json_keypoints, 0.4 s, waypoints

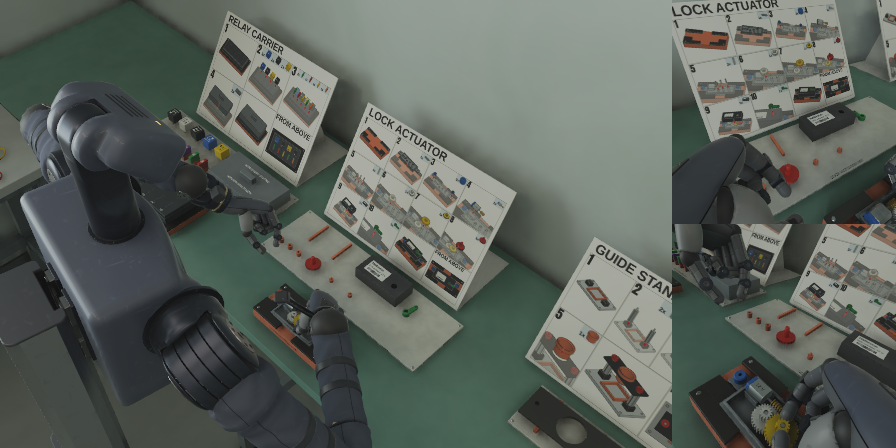R 365 38 47, -27 39 -88, 82 57 0, 3, tips 18 33 107, 18 57 108, 7 44 67, -10 42 60, -21 40 55. L 392 209 112, 0 -56 -83, -100 2 -1, 8, tips 16 -30 124, 15 -63 124, 6 -43 73, -10 -40 65, -21 -39 58. Camera -113 -804 1388, 38 56 -73, 82 -57 -1
{"right": {"points": [397.0, -8.8, 153.0, 355.3, 31.7, 47.4, 374.0, 44.8, 47.5], "thumb": [18.2, 32.7, 106.6], "index": [18.4, 57.4, 108.5], "middle": [6.8, 43.6, 67.4], "ring": [-9.9, 41.7, 60.5], "little": [-21.1, 40.1, 54.8]}, "left": {"points": [392.2, 276.2, 211.4, 378.0, 209.4, 111.8, 406.0, 208.9, 112.1], "thumb": [15.5, -30.5, 123.6], "index": [15.4, -63.5, 124.5], "middle": [6.1, -43.5, 73.1], "ring": [-9.7, -40.0, 65.0], "little": [-21.2, -39.1, 58.4]}}

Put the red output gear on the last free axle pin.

{"right": {"points": [397.1, -8.7, 153.9, 350.5, 28.4, 48.2, 378.9, 48.2, 48.4], "thumb": [17.7, 25.4, 106.0], "index": [17.3, 67.6, 107.3], "middle": [6.8, 43.6, 72.2], "ring": [-9.9, 40.1, 63.6], "little": [-21.2, 39.1, 57.9]}, "left": {"points": [419.6, 251.9, 197.9, 424.1, 191.2, 93.4, 453.8, 199.1, 94.6], "thumb": [15.5, -28.4, 124.7], "index": [15.4, -65.3, 125.6], "middle": [6.3, -43.5, 74.4], "ring": [-9.8, -40.0, 65.2], "little": [-21.0, -39.0, 58.7]}}
